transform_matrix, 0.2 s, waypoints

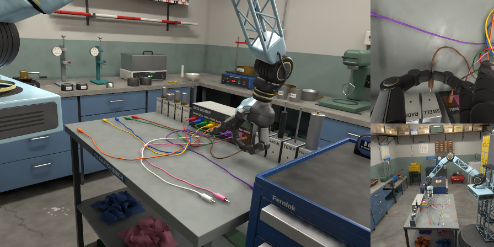R 691 -281 899, -4 21 -98, 13 97 20, 0, tips 0 -14 158, 30 117 164, 0 8 160, -30 118 163. Base. Camera -106 -686 1242, 74 61 -29, 65 -76 6
matrix: -0.991 0.126 -0.042 0.691 0.114 0.972 0.208 -0.281 0.067 0.201 -0.977 0.899; gripper: 0.000; thumb: 0.000 -0.014 0.158; index: 0.030 0.117 0.164; middle: 0.000 0.008 0.160; ring: -0.030 0.118 0.163
base: 0.000 0.000 0.000

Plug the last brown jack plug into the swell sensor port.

matrix: -0.992 0.111 -0.058 0.707 0.095 0.966 0.240 -0.283 0.082 0.232 -0.969 0.889; thumb: 0.000 -0.013 0.157; index: 0.030 0.121 0.160; middle: 0.000 0.006 0.159; ring: -0.030 0.118 0.162
